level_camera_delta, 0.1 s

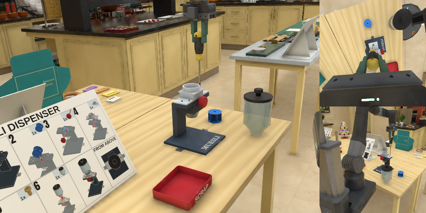R 130 194 1143, 0 100 0, 71 0 -71, 31. Base. Camera 1325, -2 36 93, 100 6 0

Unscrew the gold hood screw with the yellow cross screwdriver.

R502502498500500500469 B500500500
